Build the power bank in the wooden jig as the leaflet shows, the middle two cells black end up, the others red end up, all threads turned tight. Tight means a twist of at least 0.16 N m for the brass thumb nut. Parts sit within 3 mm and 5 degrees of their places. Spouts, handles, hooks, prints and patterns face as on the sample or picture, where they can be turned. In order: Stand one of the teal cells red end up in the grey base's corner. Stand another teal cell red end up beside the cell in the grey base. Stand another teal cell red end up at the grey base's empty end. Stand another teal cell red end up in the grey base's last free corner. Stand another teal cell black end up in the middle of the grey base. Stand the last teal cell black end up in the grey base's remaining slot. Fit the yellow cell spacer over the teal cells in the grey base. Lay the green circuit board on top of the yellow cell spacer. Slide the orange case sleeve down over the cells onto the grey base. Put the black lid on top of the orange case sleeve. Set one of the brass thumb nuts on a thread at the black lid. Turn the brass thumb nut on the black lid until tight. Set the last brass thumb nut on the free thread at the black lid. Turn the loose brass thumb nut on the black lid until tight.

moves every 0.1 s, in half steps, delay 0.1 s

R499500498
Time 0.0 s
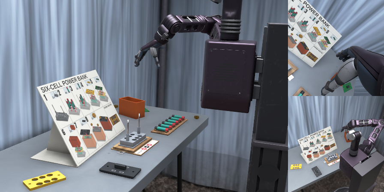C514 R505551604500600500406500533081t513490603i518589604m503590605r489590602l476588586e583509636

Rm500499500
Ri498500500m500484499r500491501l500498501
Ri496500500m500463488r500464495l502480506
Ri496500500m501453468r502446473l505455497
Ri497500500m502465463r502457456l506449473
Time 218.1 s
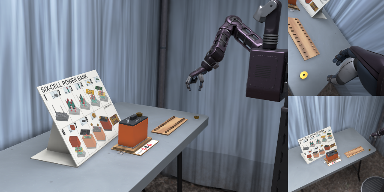C514 R569589668500600500400500505035t512516605i520564605m505564606r492534555l482533550e622509715

R506508481499456498500e510502509
R505508479500456500500e507502506
R505508479500458500500
R507508478500458500500
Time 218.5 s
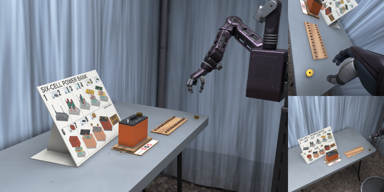C514 R570591664500600500404500473035t512516605i520564605m505564606r492534555l482533550e624509716

R505508479499462498500
R504506481498468501500
R502504489498482501500
hold
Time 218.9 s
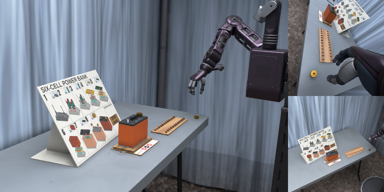C514 R571593661500600500412500453035t512516605i520564605m505564606r492534555l482533550e624509716

hold
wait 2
R499508498
R499542498
R499578498
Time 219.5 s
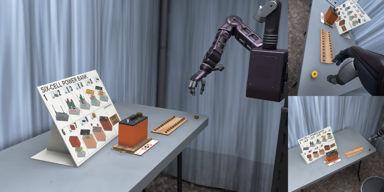C514 R571593661500600500412500453035t512516605i520564605m505564606r492534555l482533550e623509716

R499602498
R499604498e464610522
R501586497e475586514
R501558497e486558508
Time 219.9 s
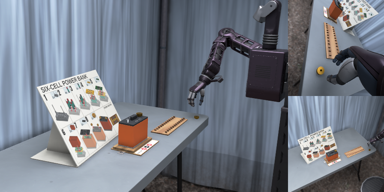C514 R571612661500600499412500453035t512516605i520564605m505564606r492534556l482533550e616531722

R501530497e496534506
Re498514501
hold
hold
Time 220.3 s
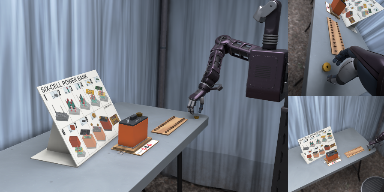C514 R571618661500600499412500453035t512516605i520564605m505564606r492534555l482533550e615536723

hold
R503506490
R504512481
R506516481
R505518485
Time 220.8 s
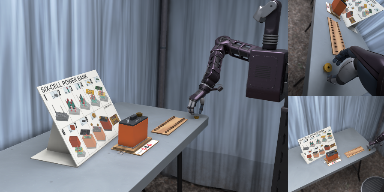C514 R572619659500600499412500453035t512516605i520564605m505564606r492534556l482533550e614538722

R503518492
R500516496
R499512498
hold
